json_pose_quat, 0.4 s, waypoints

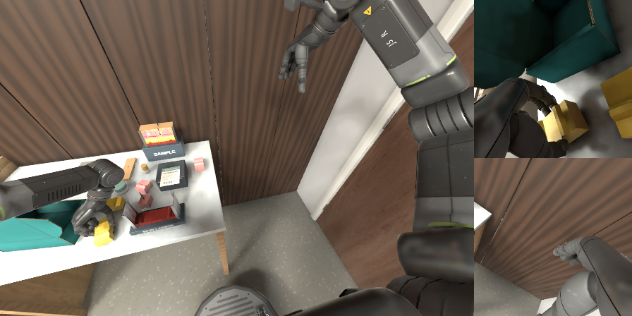R 524 -294 1283, 0 0 -100, 100 0 0, 96, tips 15 -12 123, 21 106 124, 4 106 125, -13 107 122, -28 104 102. L 427 383 876, -25 -7 -97, 30 -95 0, 38, tips 15 -20 124, 24 -73 125, 7 -73 125, -10 -40 60, -21 -39 54. Base. Camera 81 -20 1435, 71 -18 -68, -24 -97 0
{"right": {"position": [0.524, -0.294, 1.283], "rotation": [0.001, -0.707, -0.707, 0.000], "gripper": 0.096, "thumb": [0.015, -0.012, 0.123], "index": [0.021, 0.106, 0.124], "middle": [0.004, 0.106, 0.125], "ring": [-0.013, 0.107, 0.122], "little": [-0.028, 0.104, 0.102]}, "left": {"position": [0.427, 0.383, 0.876], "rotation": [0.018, 0.980, 0.149, -0.129], "gripper": 0.038, "thumb": [0.015, -0.020, 0.124], "index": [0.024, -0.073, 0.125], "middle": [0.007, -0.073, 0.125], "ring": [-0.010, -0.040, 0.060], "little": [-0.021, -0.039, 0.054]}, "base": [0.000, 0.000, 0.000]}

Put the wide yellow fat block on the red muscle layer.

{"left": {"position": [0.434, 0.366, 0.936], "rotation": [-0.004, 0.991, -0.025, -0.129], "gripper": 0.023, "thumb": [0.016, -0.036, 0.121], "index": [0.023, -0.063, 0.123], "middle": [0.006, -0.066, 0.123], "ring": [-0.010, -0.041, 0.057], "little": [-0.021, -0.040, 0.052]}}
